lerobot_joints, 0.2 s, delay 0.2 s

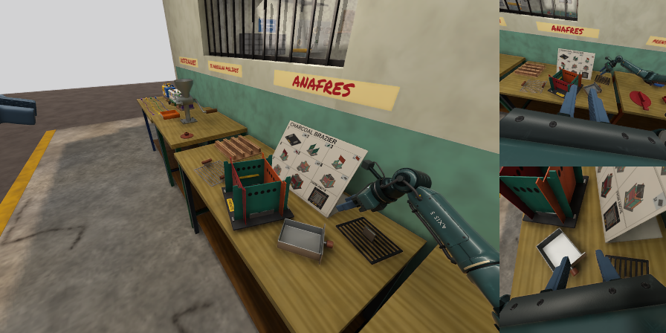R joints 38 41 -18 74 -114 72 -34, 611 -350 183, 50 37 -78, 60 -80 0, 48. L joints 84 94 -50 116 -42 55 -37, 401 283 561, 56 -76 -32, -82 -55 -13, 22. Torso joints 485. Base. Camera 119 -5 636, 86 -4 -52, -5 -100 0
{"right_j1.pos": 38.1, "right_j2.pos": 41.2, "right_j3.pos": -18.3, "right_j4.pos": 74.4, "right_j5.pos": -113.6, "right_j6.pos": 71.7, "right_j7.pos": -34.5, "right_grip.pos": 44, "left_j1.pos": 83.6, "left_j2.pos": 93.9, "left_j3.pos": -49.6, "left_j4.pos": 115.8, "left_j5.pos": -41.6, "left_j6.pos": 55.3, "left_j7.pos": -36.7, "left_grip.pos": 20, "t1.pos": 484.6, "forward.pos": 0.0, "left.pos": 0.0, "turn_left.pos": 0.0}

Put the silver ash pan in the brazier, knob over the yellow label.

{"right_j1.pos": 37.6, "right_j2.pos": 39.4, "right_j3.pos": -21.5, "right_j4.pos": 68.3, "right_j5.pos": -107.2, "right_j6.pos": 74.2, "right_j7.pos": -53.2, "right_grip.pos": 44, "left_j1.pos": 83.6, "left_j2.pos": 93.9, "left_j3.pos": -49.6, "left_j4.pos": 115.8, "left_j5.pos": -41.6, "left_j6.pos": 55.3, "left_j7.pos": -36.7, "left_grip.pos": 20, "t1.pos": 484.6, "forward.pos": 0.0, "left.pos": -0.1, "turn_left.pos": 0.0}
